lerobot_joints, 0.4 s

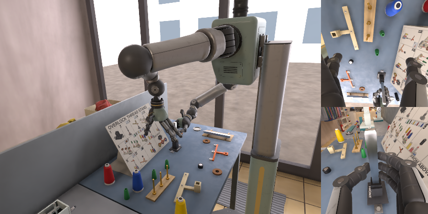R joints 14 31 -48 71 -49 33 89, 398 -10 117, 4 98 -19, 100 -5 0, 10, tips 0 -15 144, 23 13 146, 0 13 146, -23 13 146. L joints 81 69 -104 136 -77 -18 -24, 322 295 248, -1 0 -100, 100 1 -1, 126, tips 0 76 145, 23 -103 129, 0 -74 147, -23 -103 129. Torso joints 926. Base. Camera -169 1039 701, 51 -80 -33, -85 -52 -5
{"right_j1.pos": 14.3, "right_j2.pos": 31.3, "right_j3.pos": -47.8, "right_j4.pos": 71.5, "right_j5.pos": -49.1, "right_j6.pos": 33.2, "right_j7.pos": 89.5, "right_grip.pos": 8, "right_thumb_x.pos": 0.0, "right_thumb_y.pos": -15.0, "right_thumb_z.pos": 144.5, "right_index_x.pos": 23.0, "right_index_y.pos": 12.7, "right_index_z.pos": 146.0, "right_middle_x.pos": 0.0, "right_middle_y.pos": 12.8, "right_middle_z.pos": 146.1, "right_ring_x.pos": -23.0, "right_ring_y.pos": 13.0, "right_ring_z.pos": 146.0, "left_j1.pos": 80.5, "left_j2.pos": 68.7, "left_j3.pos": -103.7, "left_j4.pos": 135.9, "left_j5.pos": -76.6, "left_j6.pos": -18.3, "left_j7.pos": -24.1, "left_grip.pos": 100, "left_thumb_x.pos": 0.0, "left_thumb_y.pos": 75.8, "left_thumb_z.pos": 144.9, "left_index_x.pos": 23.0, "left_index_y.pos": -102.8, "left_index_z.pos": 129.0, "left_middle_x.pos": 0.0, "left_middle_y.pos": -74.1, "left_middle_z.pos": 146.5, "left_ring_x.pos": -23.0, "left_ring_y.pos": -102.8, "left_ring_z.pos": 129.0, "t1.pos": 925.9, "forward.pos": 0.0, "left.pos": 0.0, "turn_left.pos": 0.0}

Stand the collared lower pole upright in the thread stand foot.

{"right_j1.pos": 14.3, "right_j2.pos": 31.3, "right_j3.pos": -47.8, "right_j4.pos": 71.5, "right_j5.pos": -48.9, "right_j6.pos": 32.9, "right_j7.pos": 89.2, "right_grip.pos": 9, "right_thumb_x.pos": 0.0, "right_thumb_y.pos": -16.0, "right_thumb_z.pos": 144.5, "right_index_x.pos": 23.0, "right_index_y.pos": 13.8, "right_index_z.pos": 145.9, "right_middle_x.pos": 0.0, "right_middle_y.pos": 13.9, "right_middle_z.pos": 146.1, "right_ring_x.pos": -23.0, "right_ring_y.pos": 14.2, "right_ring_z.pos": 146.1, "left_j1.pos": 81.3, "left_j2.pos": 50.3, "left_j3.pos": -123.6, "left_j4.pos": 136.9, "left_j5.pos": -76.7, "left_j6.pos": -32.1, "left_j7.pos": 1.7, "left_grip.pos": 88, "left_thumb_x.pos": 0.0, "left_thumb_y.pos": 64.3, "left_thumb_z.pos": 145.1, "left_index_x.pos": 23.0, "left_index_y.pos": -103.0, "left_index_z.pos": 129.0, "left_middle_x.pos": 0.0, "left_middle_y.pos": -62.4, "left_middle_z.pos": 146.7, "left_ring_x.pos": -23.0, "left_ring_y.pos": -103.0, "left_ring_z.pos": 129.0, "t1.pos": 926.2, "forward.pos": 0.0, "left.pos": 0.0, "turn_left.pos": 0.0}
